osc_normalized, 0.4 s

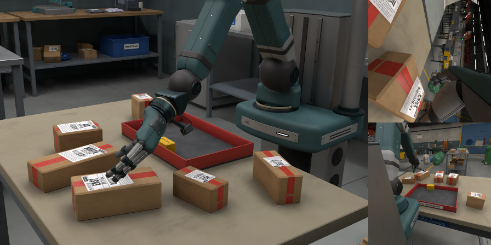R 662 59 959, 62 -46 -64, 60 80 1, 96, tips 15 -12 123, 21 106 124, 4 106 125. Base. Camera 1139 833 1358, -62 -72 -32, -76 65 1

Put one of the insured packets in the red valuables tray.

[0.009, 0.004, -0.010, -0.015, -0.013, 0.022, -1.00, 0.000, 0.000, 0.000, 0.000, 0.000, 0.000, 0.000, 0.000, 0.000, 0.000, 0.000, 0.000]
